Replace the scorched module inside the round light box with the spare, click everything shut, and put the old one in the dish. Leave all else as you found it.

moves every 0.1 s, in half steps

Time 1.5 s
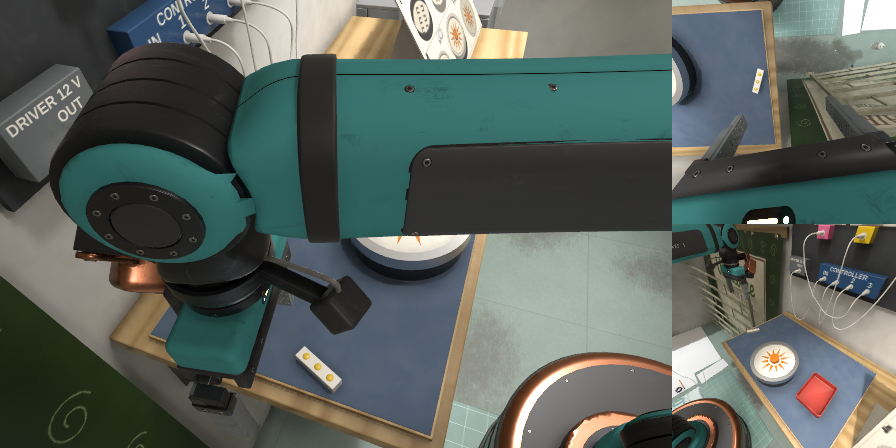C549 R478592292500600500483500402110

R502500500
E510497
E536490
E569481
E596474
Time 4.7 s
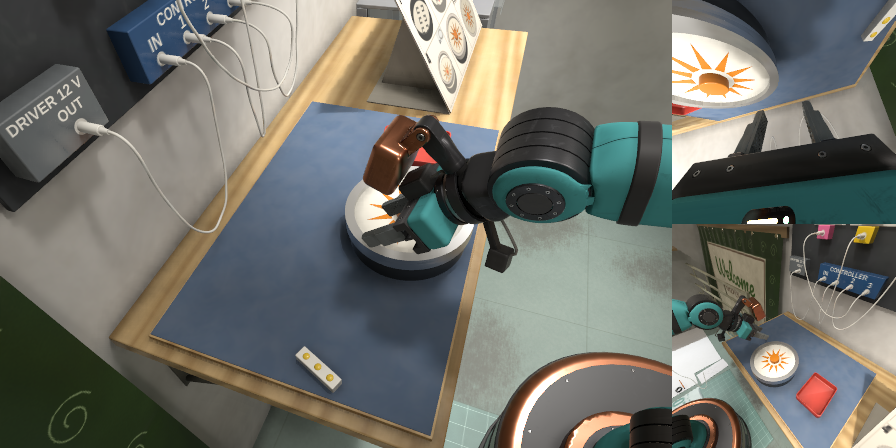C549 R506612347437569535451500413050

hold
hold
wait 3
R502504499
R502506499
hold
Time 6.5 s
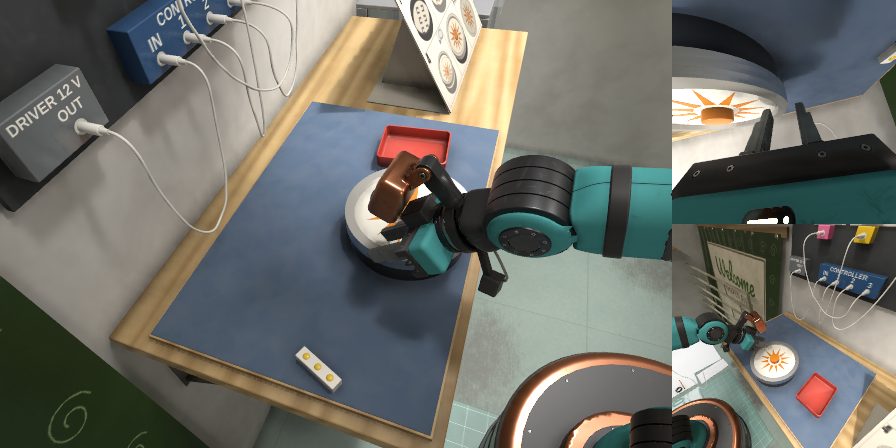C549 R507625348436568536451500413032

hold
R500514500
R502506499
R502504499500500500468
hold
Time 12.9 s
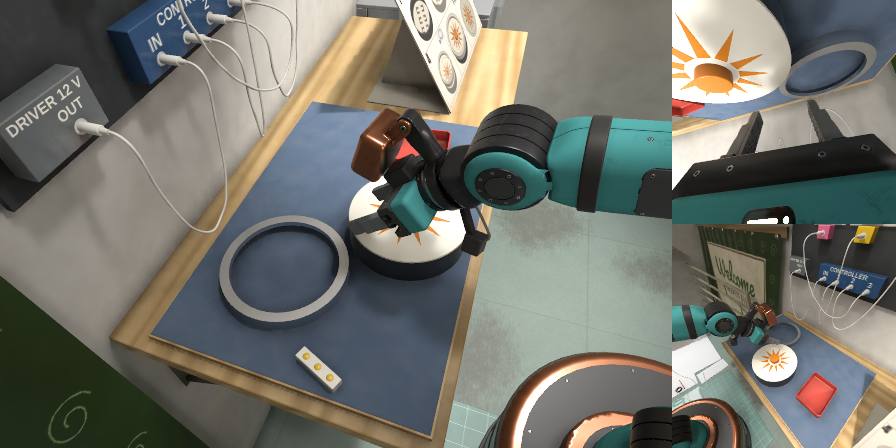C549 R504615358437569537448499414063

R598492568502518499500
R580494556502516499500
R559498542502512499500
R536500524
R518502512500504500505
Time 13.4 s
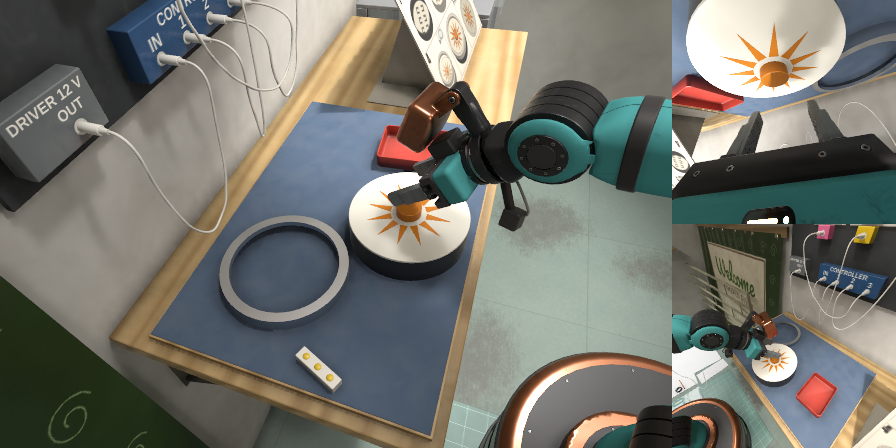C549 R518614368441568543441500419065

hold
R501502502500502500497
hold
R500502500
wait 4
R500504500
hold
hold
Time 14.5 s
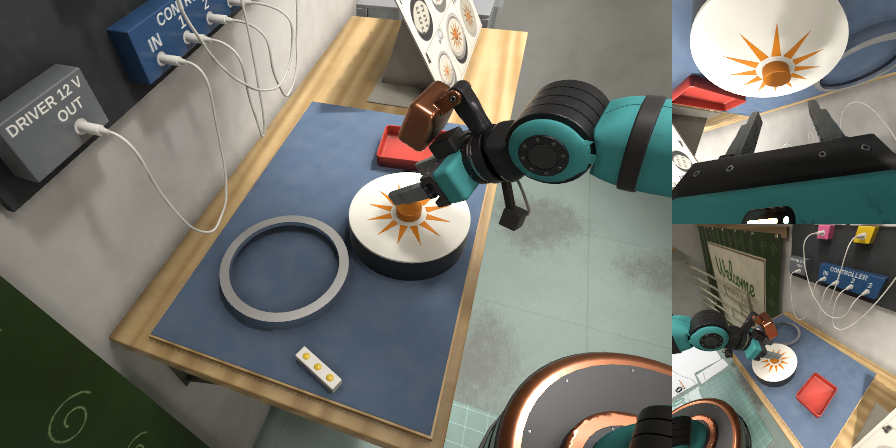C549 R518614368441568544440500420065

R503520500500500500497
R503536500500500500493
R501554502
R500562500
R500558500
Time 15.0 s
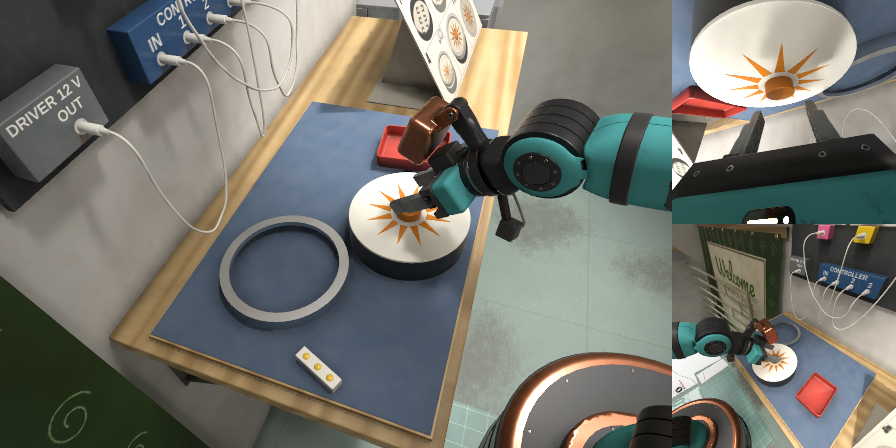C549 R518621368442568544440500420058

R502546499
R502530499
hold
hold
R502504499500500500460
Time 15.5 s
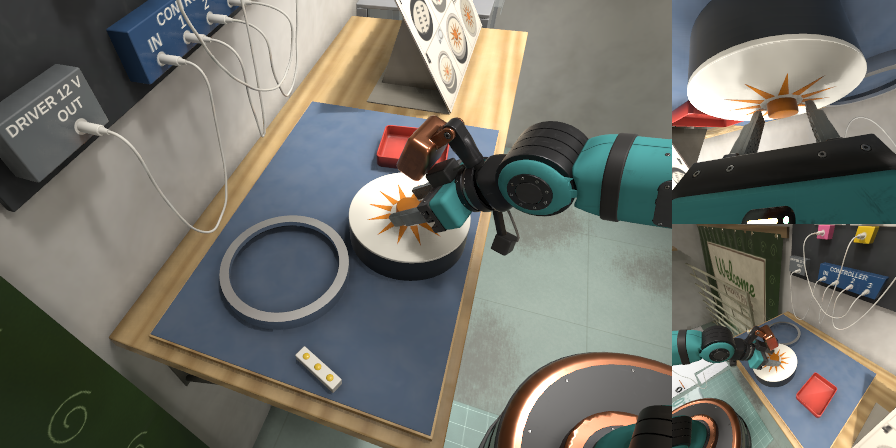C549 R518627368441568544440500420058

R502502499500500500460
R502502499500500500460
R500502500500500500490
R500502500500500500490
R501502502500500500490
R503502500
hold
R502502499
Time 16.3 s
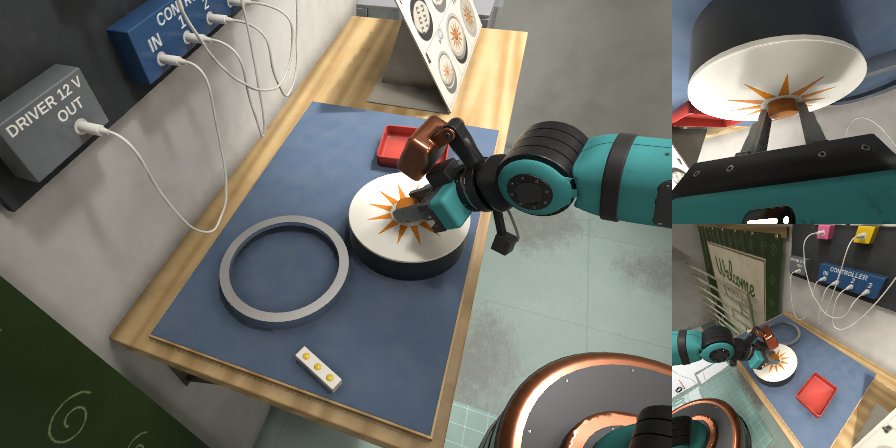C549 R518627368442568544440500420039

hold
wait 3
R500490500
R500478500
R502466499
R502464499
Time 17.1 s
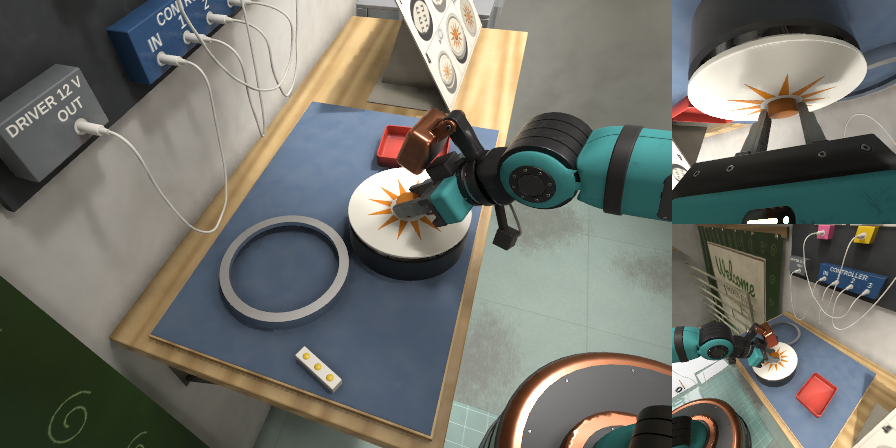C549 R518623368442569543440500420039

R502474499
hold
hold
R501500502
hold
hold
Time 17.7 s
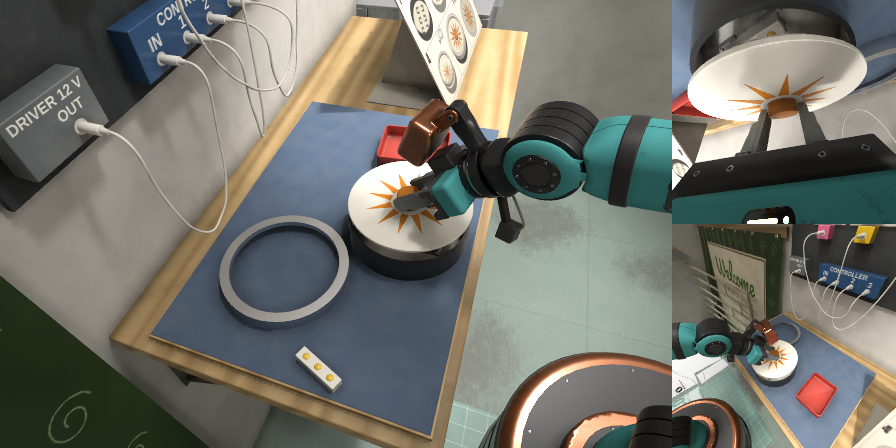C549 R518620368442568544440500420039

R485502494500496500500
R465502486500494500500
R432502476500488500500
R405502465500484500500
R382502458500482500500
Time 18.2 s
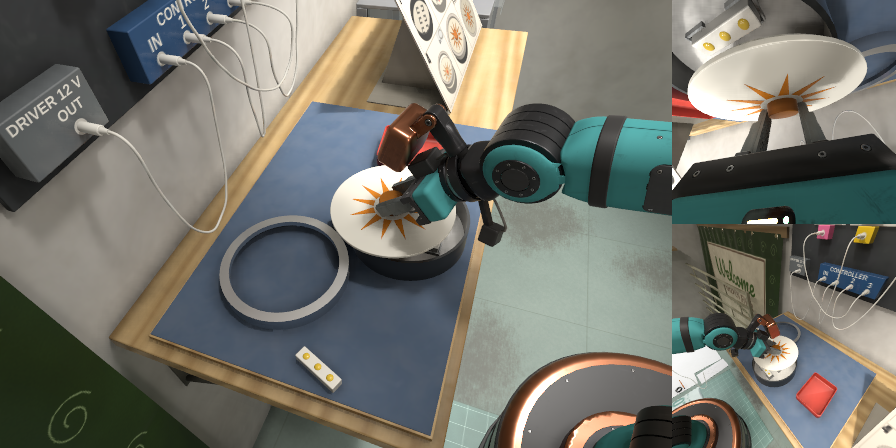C549 R509620365440569540445500417039

R372502453500480500500
R368502451500478500500
R365502450498478501500
R364504449499478503500
R372508451499478503500
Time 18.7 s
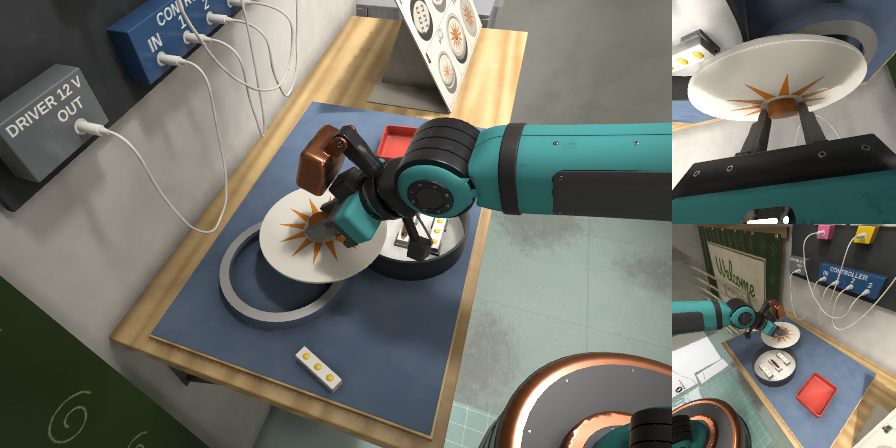C549 R482620356435569531457500410039

R402530462
R439552476500490500500
R473558487
R491552495500496500515
R499532498499498503514
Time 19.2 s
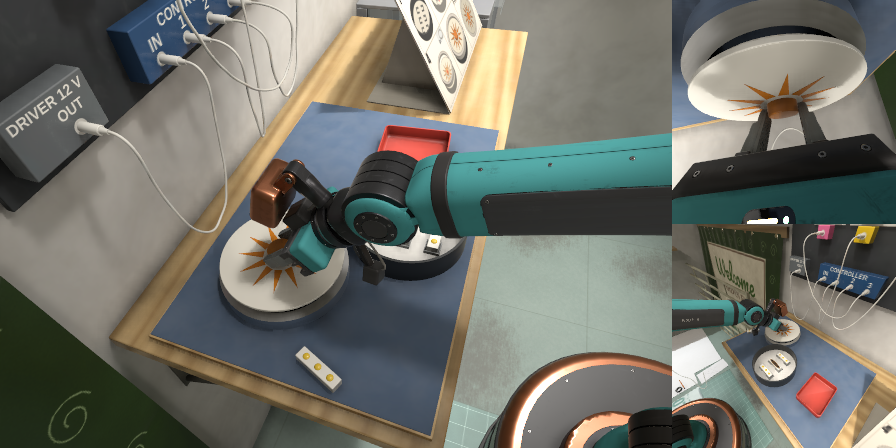C549 R468629351433569527464501407040

hold
R502506499500500500500
hold
hold
hold
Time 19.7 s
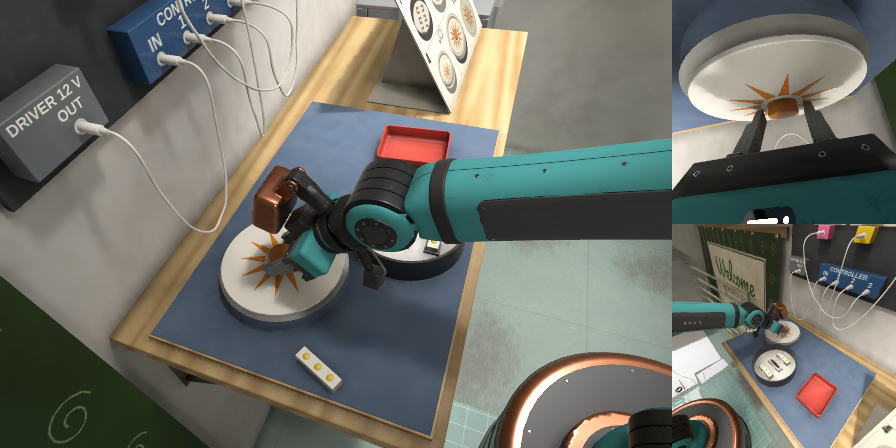C549 R468631351432569526464500407053

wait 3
R502500499
hold
hold
R502484499500500500505
R504468499500500500508
R511448502
R527438504500500500504
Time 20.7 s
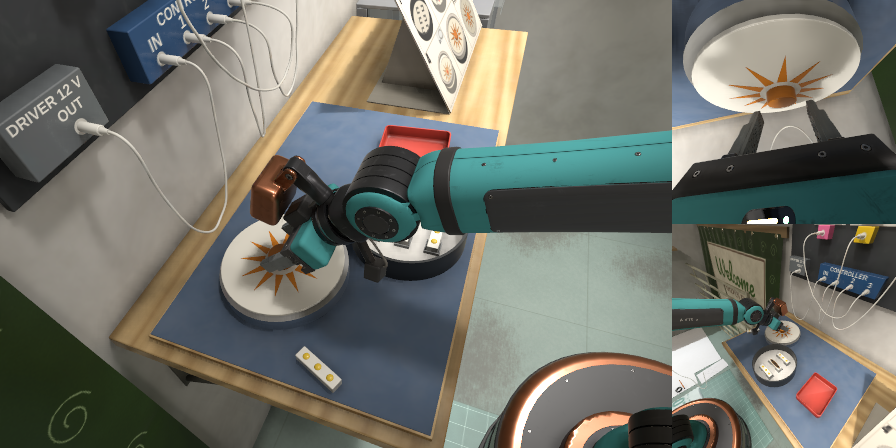C549 R469625351433569526464500407065

R557448515499500498500
R590466521499502496504
R614488529498502494500
R623496530498502494503
R628500532497500493500
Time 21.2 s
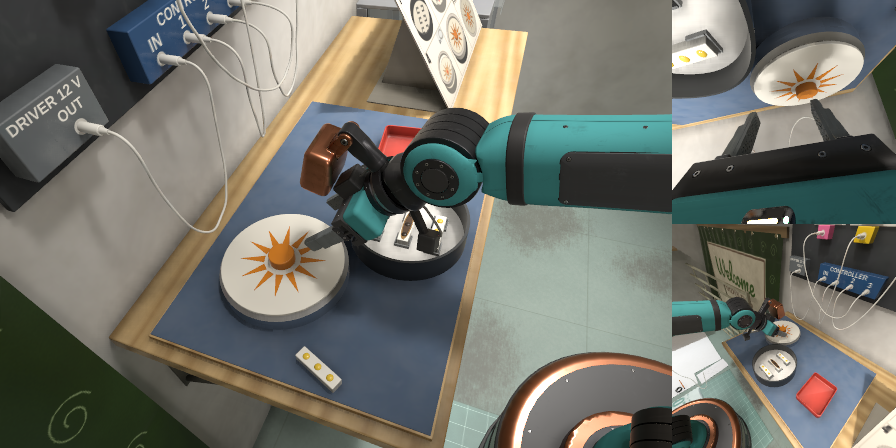C549 R489619356435571526464500407072

R628502531497500493504
R628504532497502493500
R626504531498502494503
R621504530498502494500
R612504529500502494500
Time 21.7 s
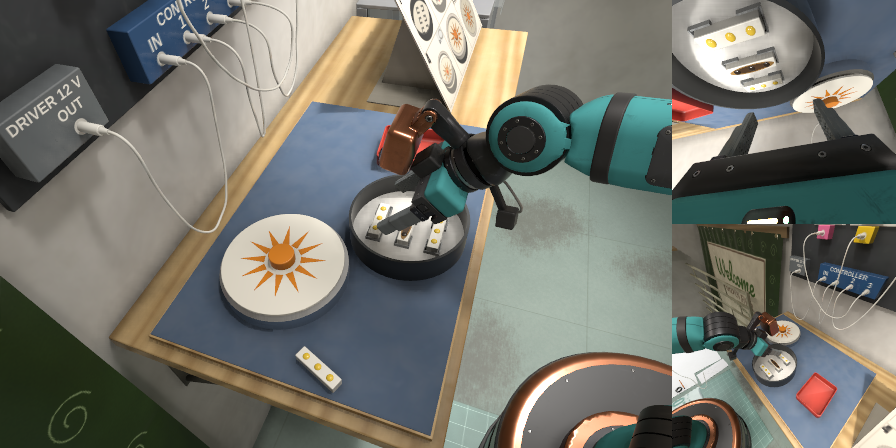C549 R514619362437574524463499407079

R591504524500502494500
R567504517
R540504510
R519504505499500496504
hold
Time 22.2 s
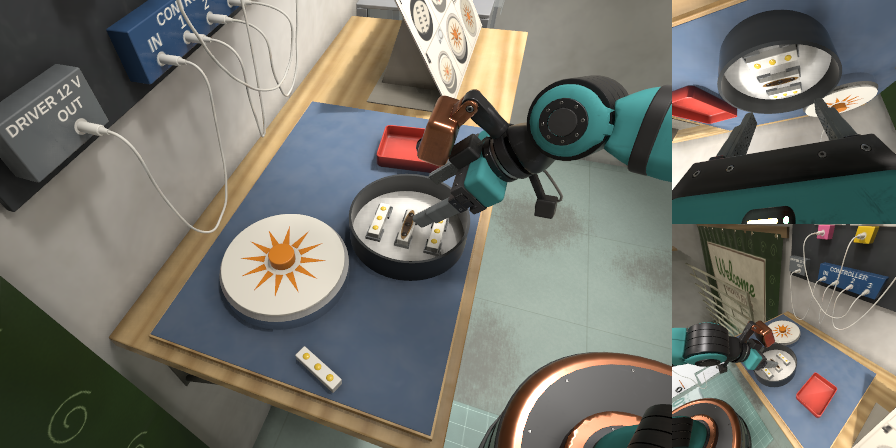C549 R525619365439576524463500407083

hold
hold
hold
hold
R502504499500500500503
hold
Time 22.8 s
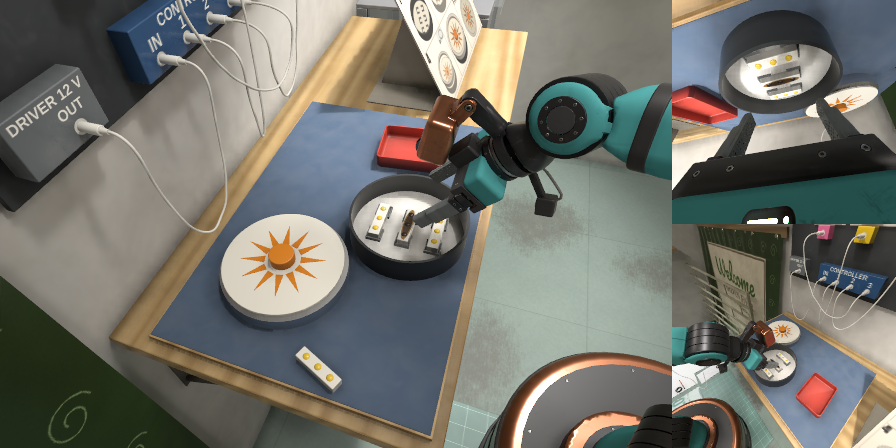C549 R525619365440576524463500407086

R502506499500500500494
hold
hold
hold
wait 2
R491512504499500498500
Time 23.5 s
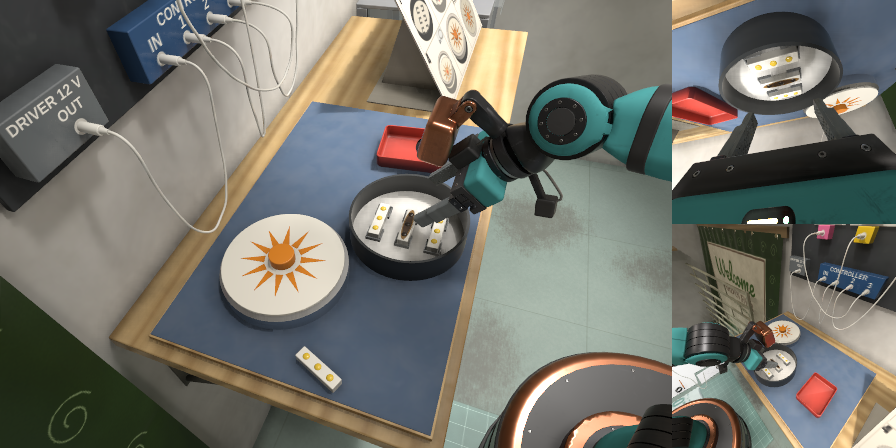C549 R525620365440576524463500407080

R480522508499498496500
R465542514497498493500
R457558517496496491500
R467568513
R481570507
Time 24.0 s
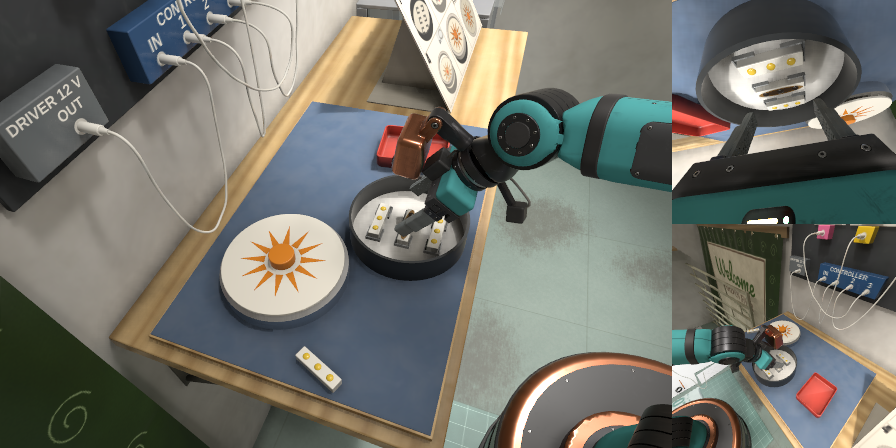C549 R518629368443580522464500407080

R494560502
R500546500
R502528499
hold
hold
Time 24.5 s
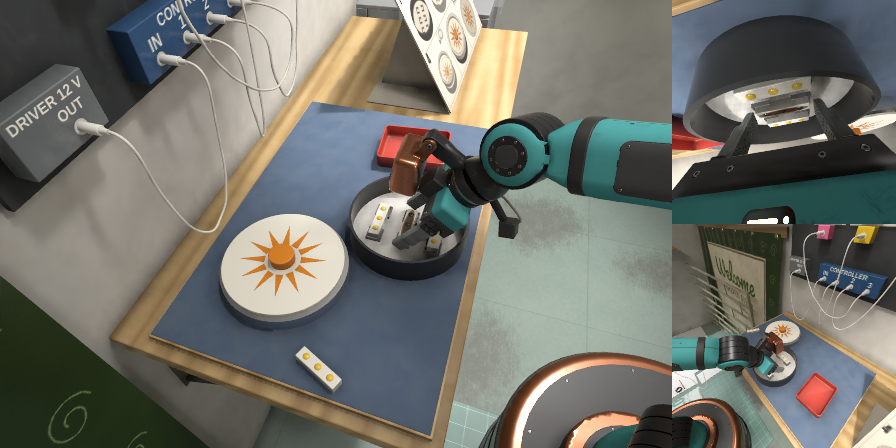C549 R518637368443580521465500406080

R502502499500500500460
R502502499500500500460
R502502499500500500460
R502502499500500500490
R502502499500500500490
R500502500500500500490
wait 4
R500490500
R500472500
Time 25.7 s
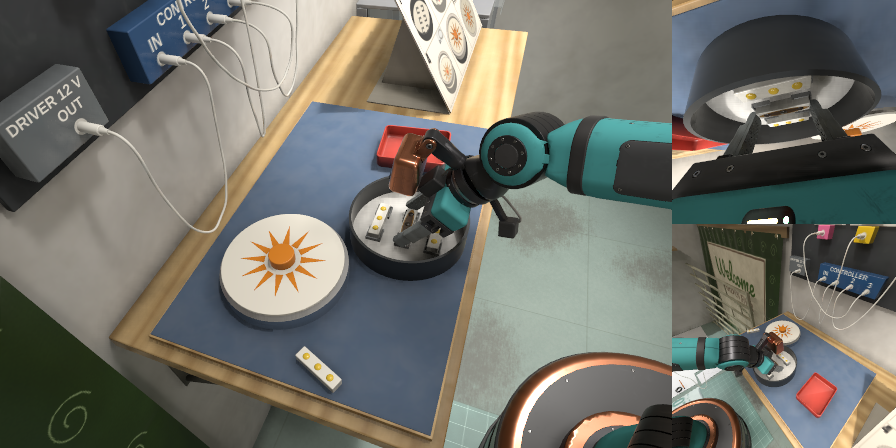C549 R518636368443580521465500406069

R502442499
R503424503500502500500
R505426524500514500500
R507444547500528500500
R510470567500538500500
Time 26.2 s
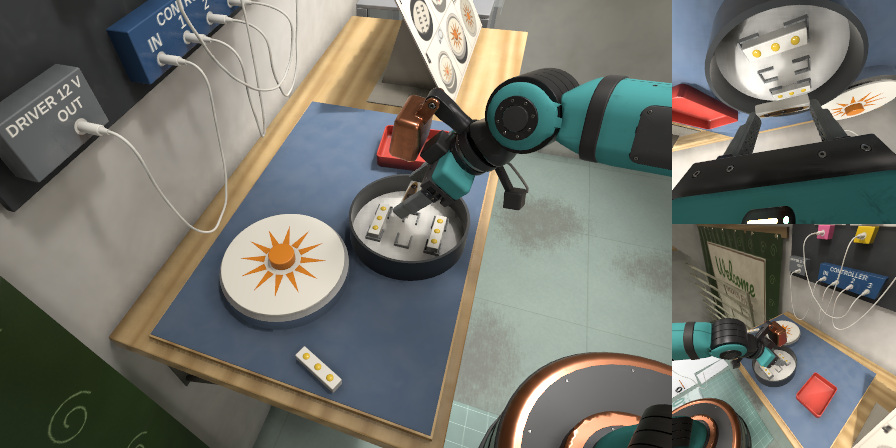C549 R519622372446580526456500410069

R512488576502544499500
R515500580502548499500
R515504582502550499500
R516506584503550500500
R516506583503550500500
